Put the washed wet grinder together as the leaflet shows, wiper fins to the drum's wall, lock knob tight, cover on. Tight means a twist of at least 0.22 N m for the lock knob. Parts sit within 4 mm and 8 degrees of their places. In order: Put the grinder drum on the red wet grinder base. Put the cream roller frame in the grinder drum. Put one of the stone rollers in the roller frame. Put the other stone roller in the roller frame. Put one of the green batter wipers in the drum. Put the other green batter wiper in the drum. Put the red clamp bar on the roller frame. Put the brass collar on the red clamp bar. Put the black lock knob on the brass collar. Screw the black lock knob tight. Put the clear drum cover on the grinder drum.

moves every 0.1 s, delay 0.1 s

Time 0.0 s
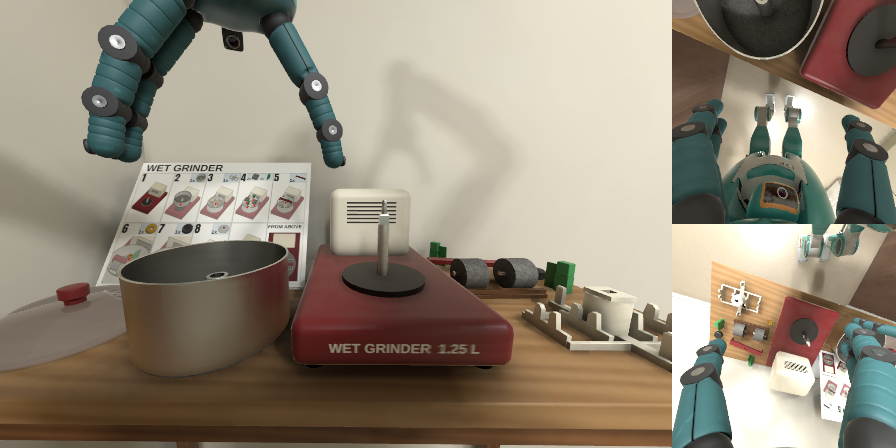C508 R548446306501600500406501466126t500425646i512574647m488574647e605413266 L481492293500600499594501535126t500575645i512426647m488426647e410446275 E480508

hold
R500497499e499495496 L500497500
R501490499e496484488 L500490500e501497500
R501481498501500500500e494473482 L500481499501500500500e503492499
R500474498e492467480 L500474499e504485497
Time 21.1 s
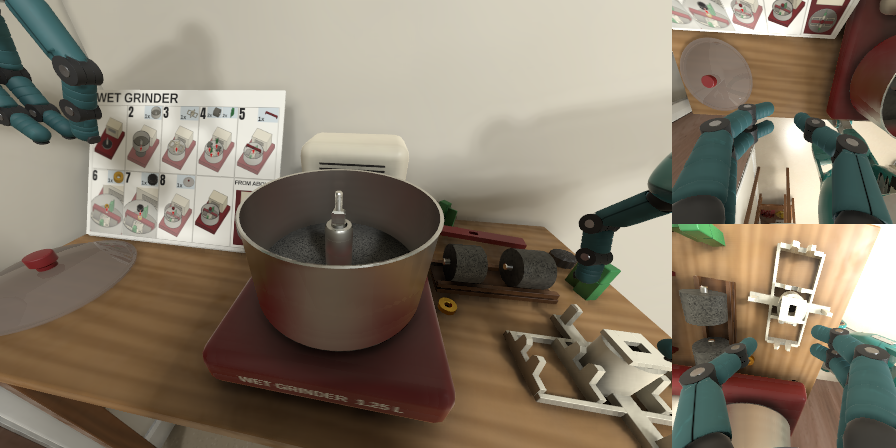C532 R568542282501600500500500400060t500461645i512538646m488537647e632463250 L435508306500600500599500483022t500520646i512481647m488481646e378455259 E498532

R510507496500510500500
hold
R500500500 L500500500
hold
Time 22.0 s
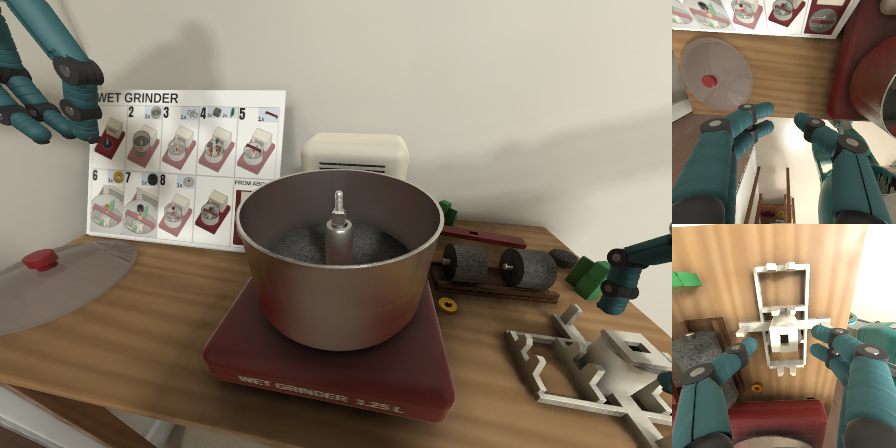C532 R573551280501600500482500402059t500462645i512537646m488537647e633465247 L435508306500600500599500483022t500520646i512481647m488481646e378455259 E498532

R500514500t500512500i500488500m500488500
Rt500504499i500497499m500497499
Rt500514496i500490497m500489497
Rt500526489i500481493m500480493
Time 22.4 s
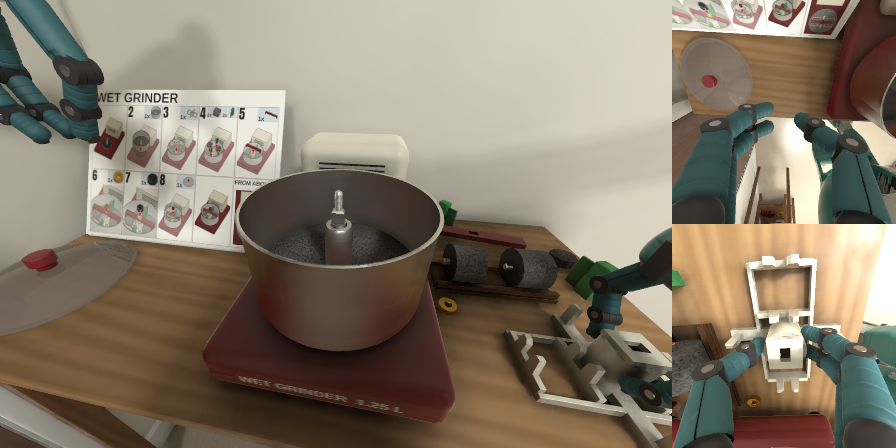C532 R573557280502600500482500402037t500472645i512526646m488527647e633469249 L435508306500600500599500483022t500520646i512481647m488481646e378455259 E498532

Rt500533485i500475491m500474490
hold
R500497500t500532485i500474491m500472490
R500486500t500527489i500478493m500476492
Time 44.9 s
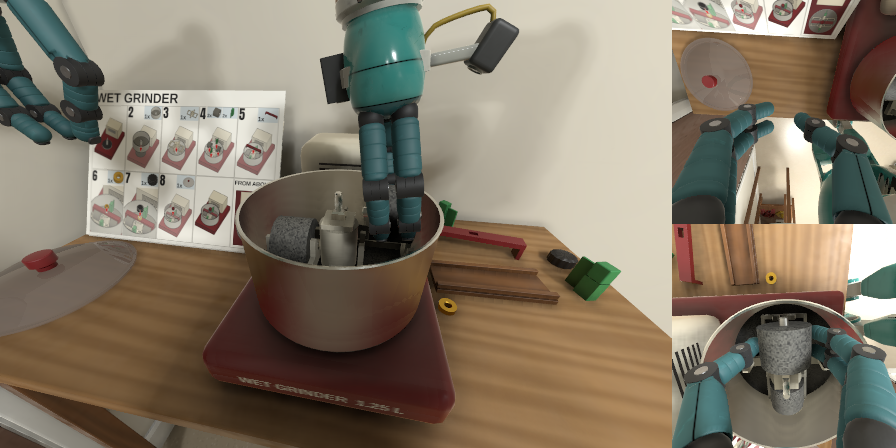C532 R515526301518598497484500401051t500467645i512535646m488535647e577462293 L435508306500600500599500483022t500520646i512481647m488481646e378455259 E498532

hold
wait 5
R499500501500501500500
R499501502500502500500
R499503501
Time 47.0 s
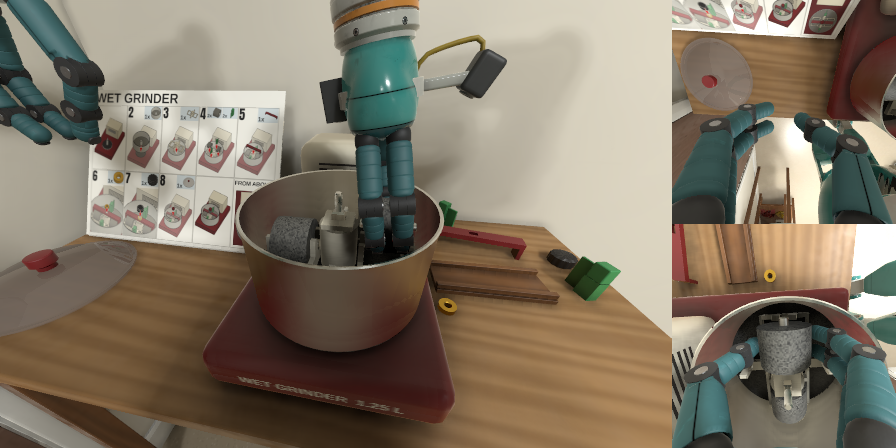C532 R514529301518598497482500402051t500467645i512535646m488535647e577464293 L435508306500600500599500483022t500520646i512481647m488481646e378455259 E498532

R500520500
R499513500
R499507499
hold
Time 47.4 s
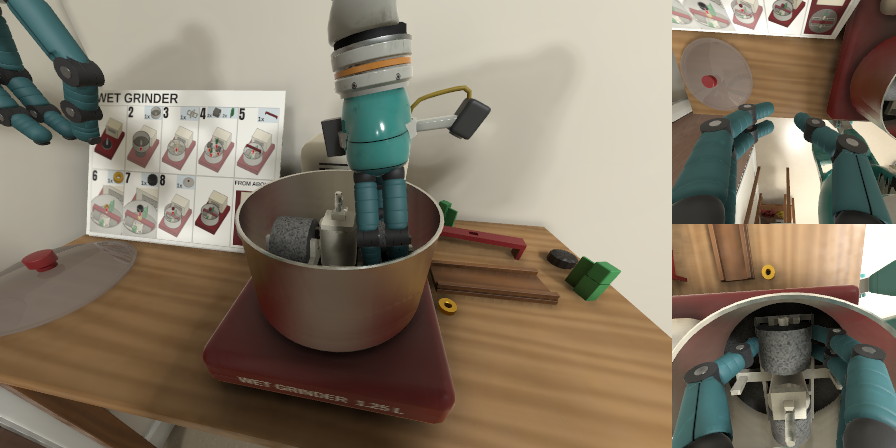C532 R514537301518598497482500402051t500467645i512535646m488535647e576468293 L435508306500600500599500483022t500520646i512481647m488481646e378455259 E498532

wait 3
R500500500t500519495i500484497m500485497
Rt500501500i500499500m500499500
Rt500499500i500501500m500501500
R500497500t500498500i500503500m500503500
R500486501t500497500i500503500m500503500
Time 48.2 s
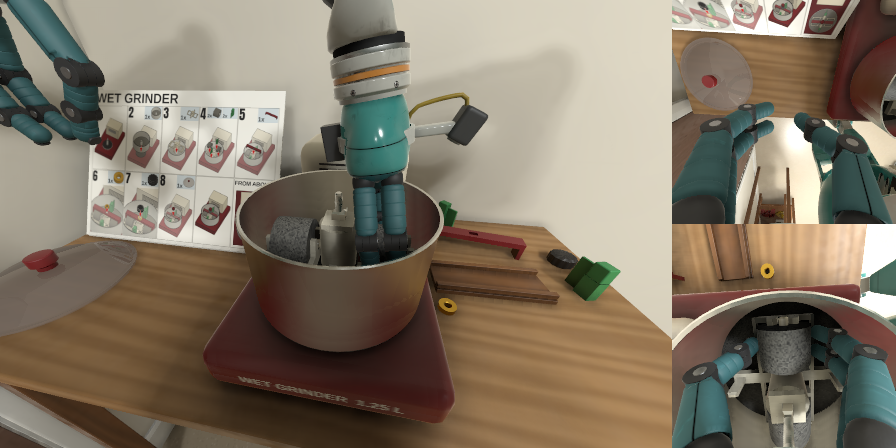C532 R514538301518598497482500402056t500464645i512537647m488537647e576469293 L435508306500600500599500483022t500520646i512481647m488481646e378455259 E498532

R500472501t500493500i500506500m500506500
R501460500i500504500m500504500
R504456500501502499500i500503500
R517461502502508500500
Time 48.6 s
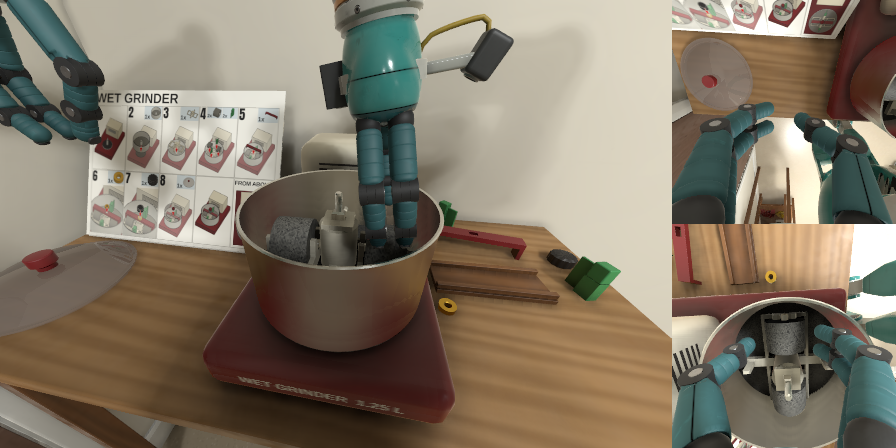C532 R514524301518598497482501402066t500458645i512541647m488541647e577463293 L435508306500600500599500483022t500520646i512481647m488481646e378455259 E498532

R533472503504515502500t500505500i500496500m500496500
R546486504506521503500t500512500i500488500m500488500
R553498504506524503500t500512500i500488500m500488500
R555506505506525503500t500512500i500488500m500488500e553496470
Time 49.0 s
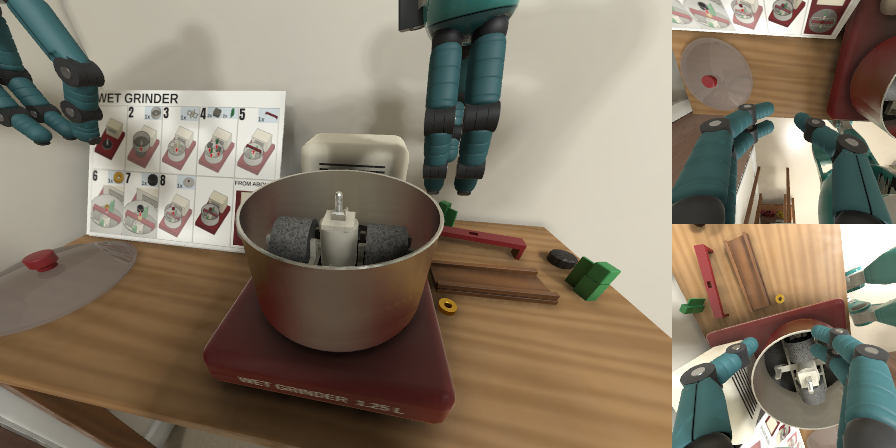C532 R530514302515599501458507410054t500465645i512535647m488535647e591455288 L435508306500600500599500483022t500520646i512481647m488481646e378455259 E498532

R554509505506526504500t500504499i500497499m500497499e550496466
R554510504506526504500t500515496i500488497m500488497
R555512504505525504500t500503500i500497500m500497500
R555511505505525505500t500513497i500489498m500489498
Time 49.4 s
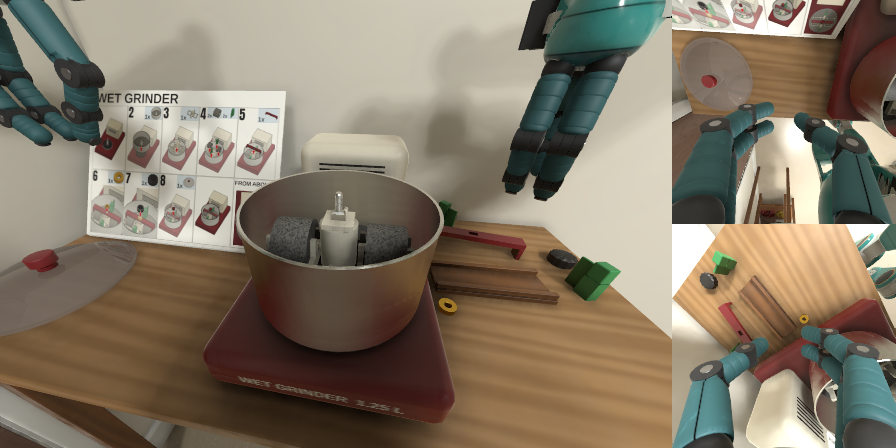C532 R554518304509599505426510434030t500477643i512524645m488524645e613454273 L435509306500600500599500483022t500520646i512481647m488481646e378455259 E498532

R554512505505525505500t500496502i500502501m500502501
R554513504505525505500t500495502
R553514504504525505500
R549518504504523505500i500502501m500502501
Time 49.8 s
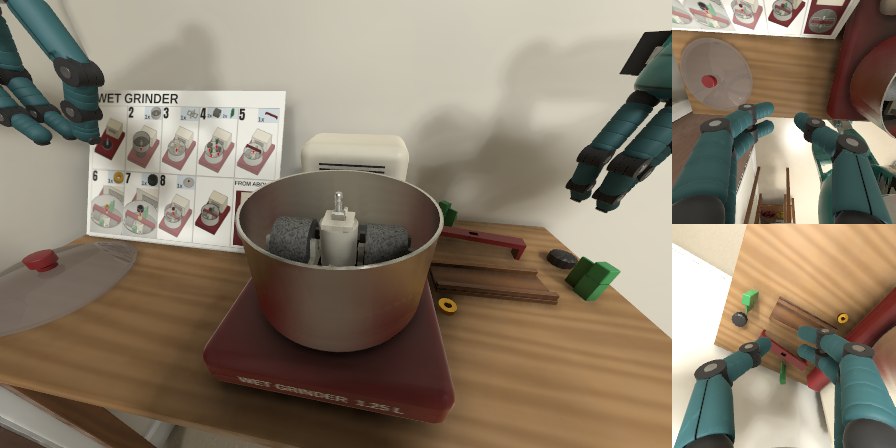C532 R580525306504599510404506472032t500475645i512524646m488524646e630452250 L435508306500600500599500483022t500520646i512481647m488481646e378455259 E498532

R544523504503520505500
R533530502502515504500
R522535501502510503500
R511534500501505501500e500507503
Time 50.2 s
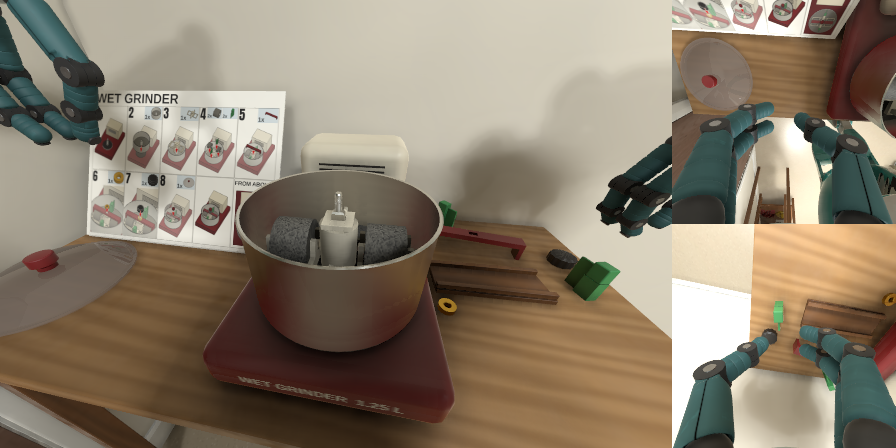C532 R594536307500599513400501494034t500474646i512525647m488525647e634453243 L435508306500600500599500483022t500520646i512481647m488481646e378455259 E498532

R502527500
R499515500
hold
R500500500
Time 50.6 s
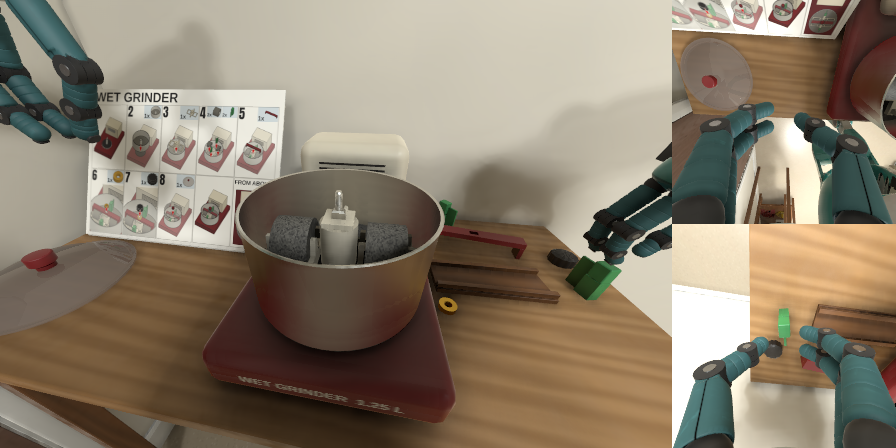C532 R596545307500599513400501497034t500474646i512525647m488525647e634455244 L435508306500600500599500483022t500520646i512481647m488481646e378455259 E498532

hold
hold
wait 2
R500510500
R500520500500501500500t500504500i500496500m500496500
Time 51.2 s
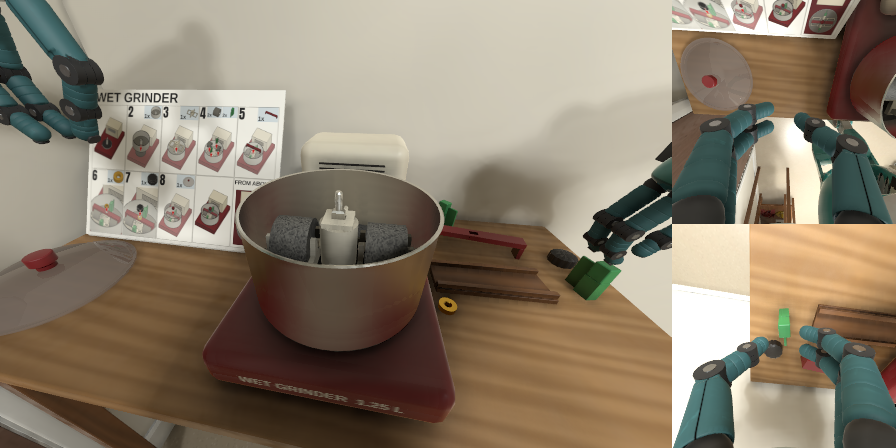C532 R596545308500599514400501496034t500474646i512525647m488525647e634456244 L435508306500600500599500483022t500520646i512481647m488481646e378455259 E498532

R500523500t500505500i500495500m500495500
R500519500t500505500i500495500m500495500
R500512499t500505500i500495500m500495500
Rt500505500i500495500m500495500
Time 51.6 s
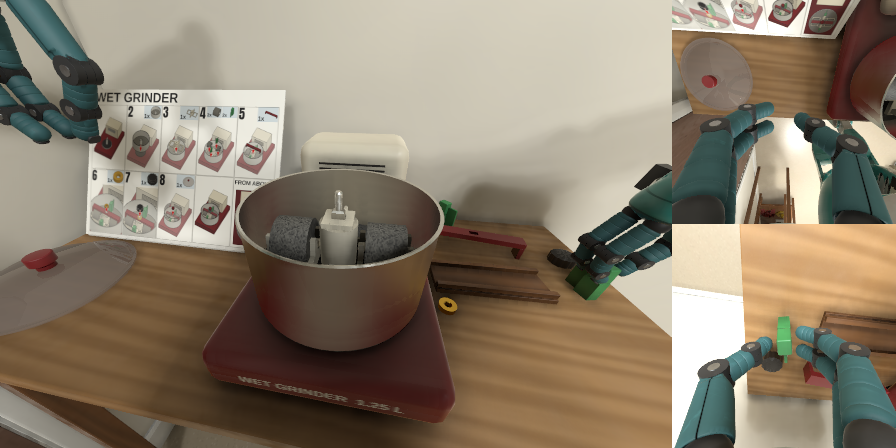C532 R596554307500599513400501497025t500479646i512520647m488520647e633460247 L435508306500600500599500483022t500520646i512481647m488481646e378455259 E498532

Rt500505500i500495500m500495500
Rt500505500i500495500m500495500
Rt500505500i500495500m500495500
Rt500501500i500495500m500498500
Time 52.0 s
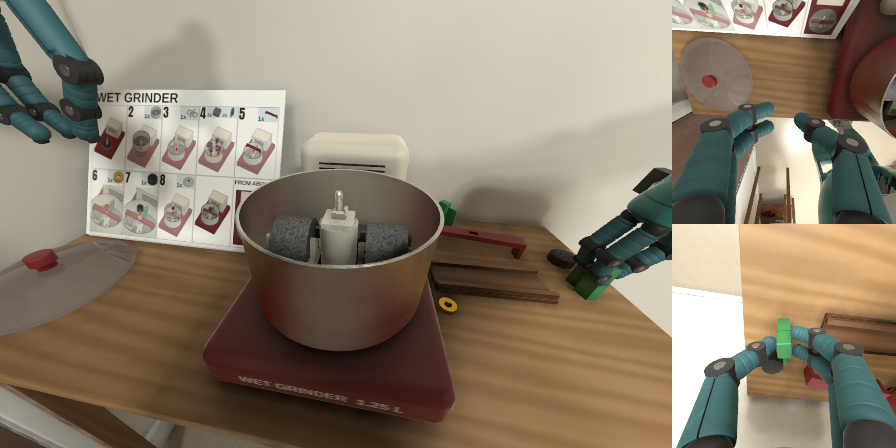C532 R596554307501599514400501497014t500484646i512515647m488515647e633460247 L435508306500600500599500483022t500520646i512481647m488481646e378455259 E498532

R500498501t500508497i500494498m500494498
R500486501t500520490i500485493m500484493
R500472501t500531481i500477488m500476488
R500461500t500532480i500475487m500475487
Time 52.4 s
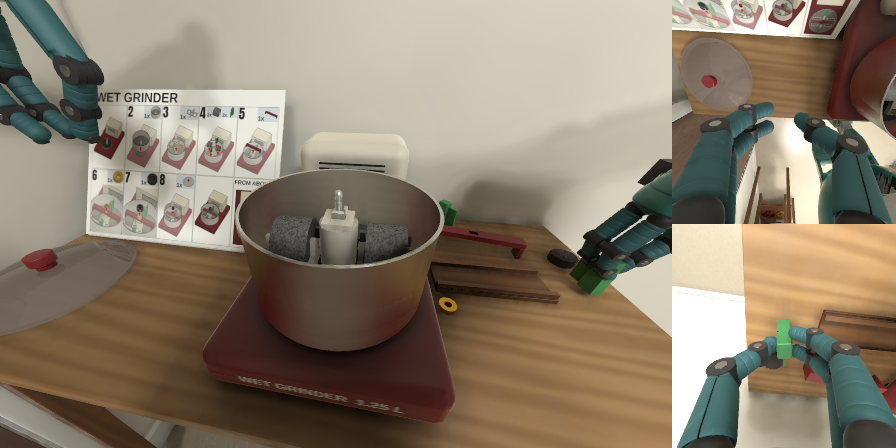C532 R596550308501599514400501497010t500486645i512513647m488513646e633459246 L435508306500600500599500483022t500520646i512481647m488481646e378455259 E498532

R500456500500499500500i500475487m500474487
R495456499500496500500t500525486i500487494m500472486
R489458498499491499500t500525485m500471485
R479462497498482498500t500524486i500488494
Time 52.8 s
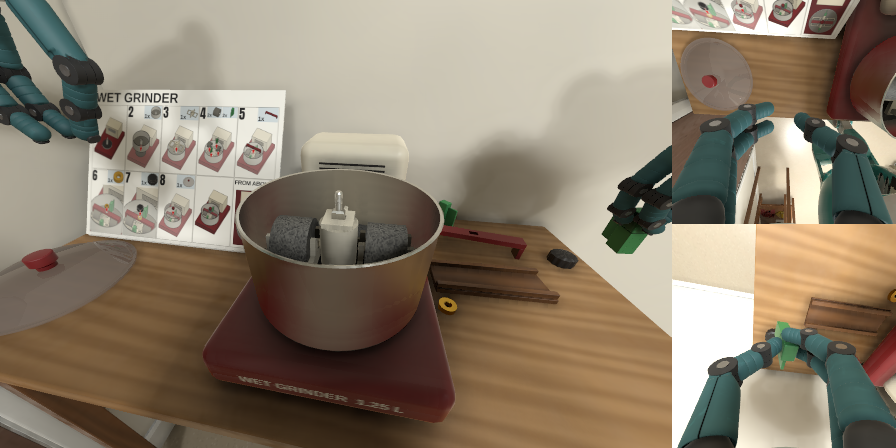C532 R593529307500599514400501490003t500491643i512506644m488515647e634450241 L435508306500600500599500483022t500520646i512481647m488481646e378455259 E498532

R470466495497473497500i500487494
R459472493496465496500t500526484i500486493m500470484e491497521
R452477492496459496500e487497528
R448482491496455497500t500524486i500488494m500471485
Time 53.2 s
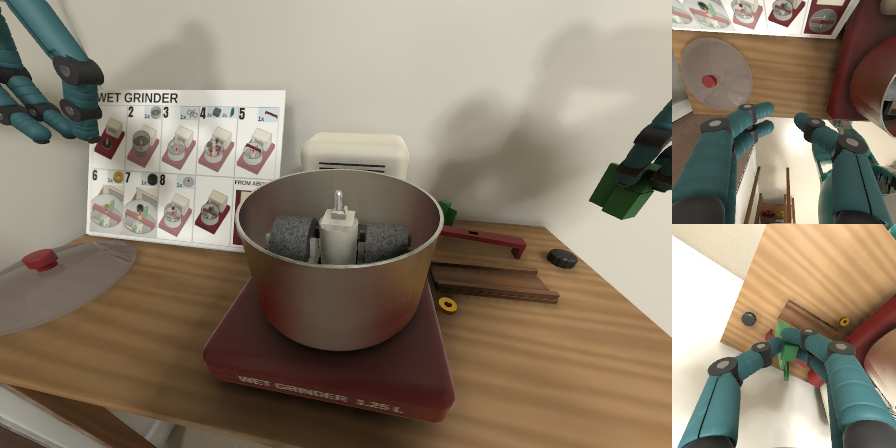C532 R579518304500600509413504450002t500491643i512506644m488515647e632449245 L435508306500600500599500483022t500520646i512481647m488481646e378455260 E498532

R447485490496454497500t500519491i500493497m500475488
R447488490496453498500t500517491i500494497m500476488
R447487490496453499500t500518491
R447487490496453500500i500494498
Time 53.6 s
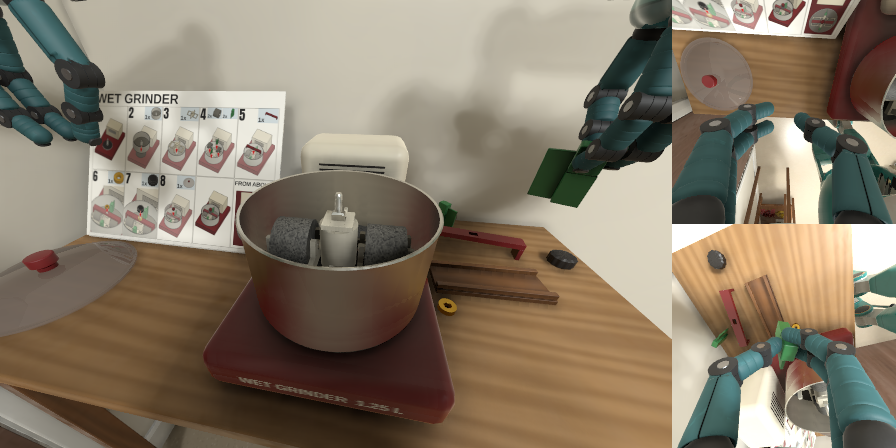C532 R557512300500600503467502406003t500490643i512506644m488515647e623451261 L435509306500600500599500483022t500520646i512481647m488481646e378455259 E498532

R447487490496453501500
R447487490496453501500e461499535
R446487489496453502500
R446488489496454503500
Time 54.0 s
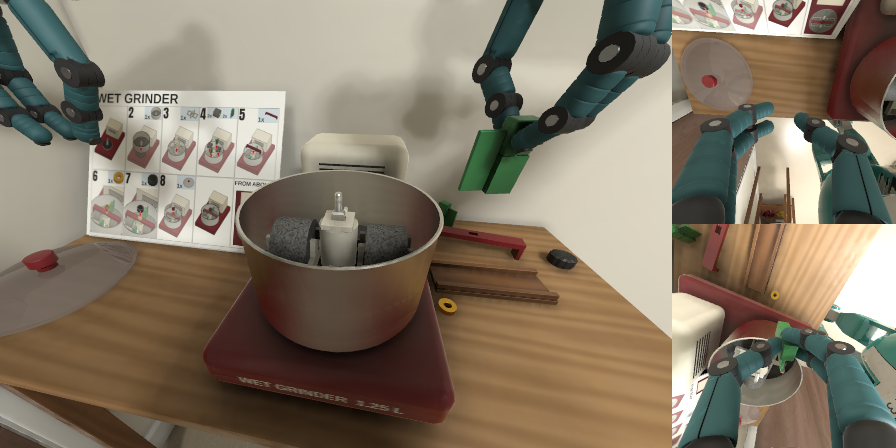C532 R533506296500600496537496407003t500490644i512506644m488515647e608451277 L435508306500600500599500483022t500520646i512481647m488481646e378455259 E498532

R447489490497454504500
R450493490497455505500
R453499490497459505500t500520490i500493497m500474487
R461509491497466504500t500519490i500494497
